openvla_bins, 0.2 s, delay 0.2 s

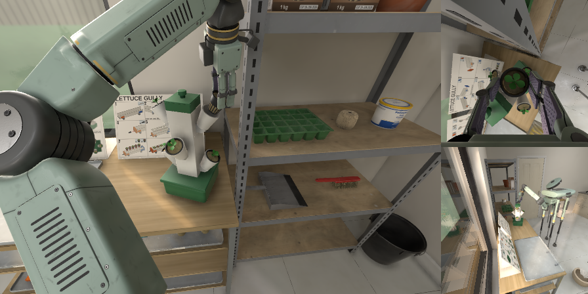R 1 -145 486, -2 53 85, 38 79 -48, 56. Base. Head -18 36. Camera 1362, 0 -81 -59

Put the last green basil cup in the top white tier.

124 131 132 128 128 128 116 128 128 128 128 128
